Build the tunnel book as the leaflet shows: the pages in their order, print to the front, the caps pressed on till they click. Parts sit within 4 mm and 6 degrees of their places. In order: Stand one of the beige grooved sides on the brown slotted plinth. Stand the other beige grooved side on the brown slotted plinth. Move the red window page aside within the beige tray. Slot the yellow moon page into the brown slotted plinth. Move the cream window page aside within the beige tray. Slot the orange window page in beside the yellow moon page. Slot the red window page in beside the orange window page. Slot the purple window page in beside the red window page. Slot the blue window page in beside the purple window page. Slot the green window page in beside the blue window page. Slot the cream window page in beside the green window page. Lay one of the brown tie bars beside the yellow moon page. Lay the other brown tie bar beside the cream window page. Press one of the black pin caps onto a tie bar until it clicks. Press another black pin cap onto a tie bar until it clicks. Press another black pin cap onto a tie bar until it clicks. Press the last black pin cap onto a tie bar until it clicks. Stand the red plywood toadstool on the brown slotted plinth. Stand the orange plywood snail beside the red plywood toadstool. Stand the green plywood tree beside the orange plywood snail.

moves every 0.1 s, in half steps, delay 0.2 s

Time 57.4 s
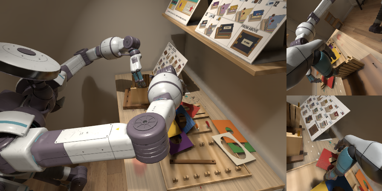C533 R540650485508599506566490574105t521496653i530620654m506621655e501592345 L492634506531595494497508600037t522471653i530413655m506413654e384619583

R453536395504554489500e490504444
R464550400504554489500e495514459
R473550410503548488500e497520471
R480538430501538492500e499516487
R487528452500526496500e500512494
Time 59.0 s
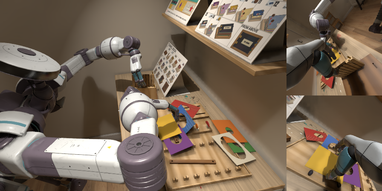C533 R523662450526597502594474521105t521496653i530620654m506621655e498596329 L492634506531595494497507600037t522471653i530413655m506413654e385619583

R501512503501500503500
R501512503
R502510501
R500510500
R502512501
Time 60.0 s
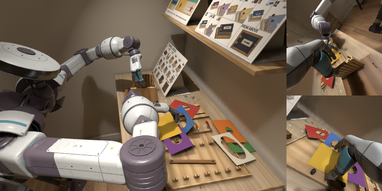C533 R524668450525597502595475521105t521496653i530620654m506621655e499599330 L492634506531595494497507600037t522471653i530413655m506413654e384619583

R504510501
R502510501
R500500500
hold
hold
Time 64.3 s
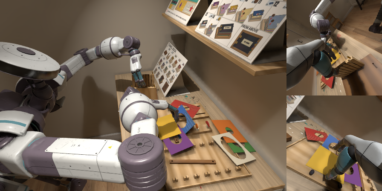C533 R523662450526597502594474521104t522495654i530619655m505620655e498596330 L492634506531595494497507600037t522471653i530413655m506413654e384619583

hold
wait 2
R501502498499502502500
R501504496
R503508497499502504500
R503510497499502504500
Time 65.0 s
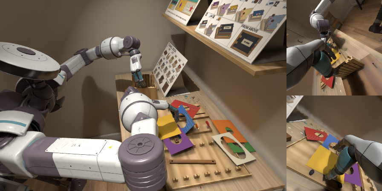C533 R523663450525597502595475520104t522495654i530620655m505620655e498597330 L492634506531595494497507600037t522471653i530413655m506413654e384619583

R504510495499502504500
R504510495499502504500
R503510497499502504500
R503510499
R503510499
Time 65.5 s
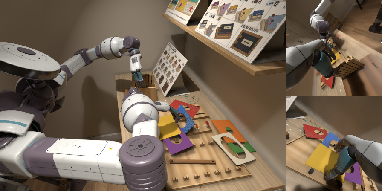C533 R524666449521598500596479519104t522495654i530620655m505620655e499598330 L492634506531595494497507600037t522471653i530413655m506413654e384619583

R503512499
R503512499
R502512501
R502512501e500498504
R502512501e500500504
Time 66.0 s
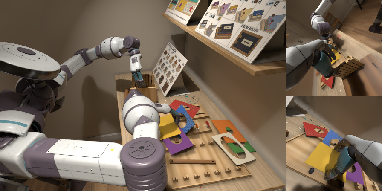C533 R525669448521598500596479519104t522495654i530620655m505620655e499600330 L492634506531595494497507600037t522471653i530413655m506413654e384619583

R503508499
R500500500
hold
hold
hold
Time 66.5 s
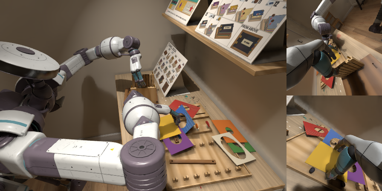C533 R525670449522598500596479519104t522495654i530620655m506620654e499600330 L492634506531595494497507600037t522471653i530413655m506413654e384618583

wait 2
Rt500499500i500501500
R500502500501500498500t500503500i500498500m500499500
R500504500501500496500t500507501i500496501m500497500
R501504498t500505501m500498500
R501504498t500505501m500497500
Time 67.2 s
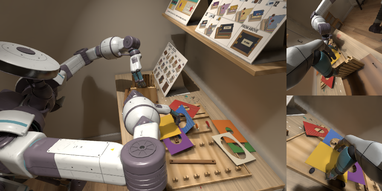C533 R525670449522597500596478519104t522496654i530619655m506620654e499600330 L492634506531595494497507600037t522471653i530413655m506413654e384618583

R502504501500500500500t500504500
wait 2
Ri500500499
Rt499502500m500498500
Ri500501499
hold
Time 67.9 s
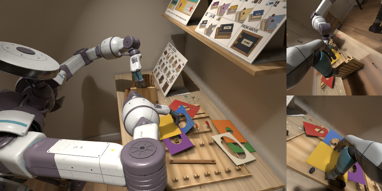C533 R525670448523597500595477519101t522497653i530617655m505619654e499601330 L492634506531595494497507600037t522471653i530413655m506413654e384618583

Rt500505501i500498500m501497500
hold
Rt500507501i500496500m501495500
Ri500497501
hold
R500504500
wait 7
R500500500t500504501i500499500m500497500
Rt500501500i500499500m500499500
R500498500t500499500i500501500m500501500
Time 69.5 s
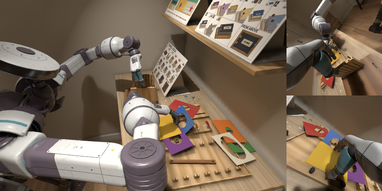C533 R525670448523597500596477519099t522498653i530615655m506620654e499601330 L492634506531595494497507600037t522471653i530413655m506413654e384618583

R497486501t500497500
R496472500499500502500i500502500m500502500
R494466500i500503500m500501500
R494470500499500502500e496476499
R497484501i500503499e498484499
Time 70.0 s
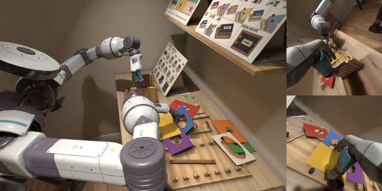C533 R524666448522597500596478519102t522496654i530616655m506621654e499598330 L492634506531595494497507600037t522471653i530413655m506413654e384618583

R500494500 L500500500
hold
hold
hold
hold
